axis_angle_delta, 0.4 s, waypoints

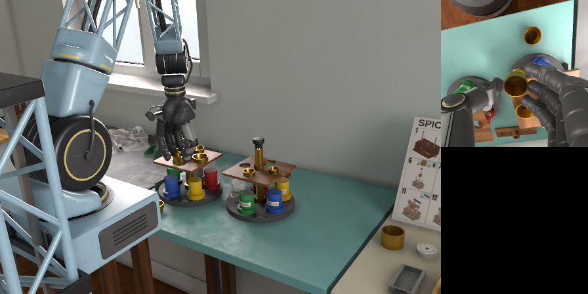R 562 186 188, 0 0 -100, 23 97 0, 36, tips 0 -29 175, 30 24 177, 0 31 178, -30 23 177. Camera -401 -733 713, 73 58 -36, 61 -79 -5

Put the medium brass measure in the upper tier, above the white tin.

position: 7.4 -8.7 0.7; rotation: -0.01 0.00 -1.00 39.5; gripper: 2.2; thumb: 0.0 0.5 -0.1; index: 0.0 0.0 0.0; middle: 0.0 -0.8 -0.2; ring: 0.0 0.1 0.0
